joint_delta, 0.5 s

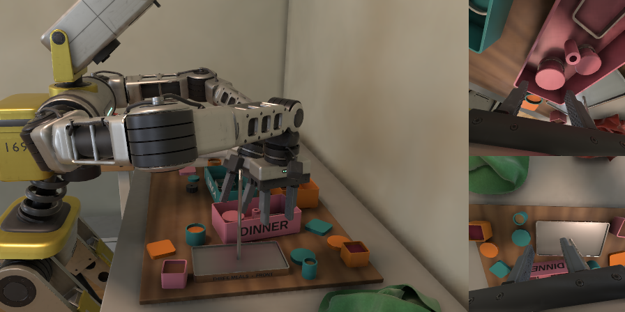R joints 111 50 -110 98 -77 85 121, 460 -247 924, 0 0 -100, -97 -26 0, 45. L joints 95 4 -101 74 -60 78 95, 396 -77 874, -33 -19 -92, 49 -87 0, 63. Torso joints 335. Base. Camera 260 -951 1310, 15 93 -34, 99 -15 2

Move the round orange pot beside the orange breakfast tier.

L551646503647461573343500 B500500500
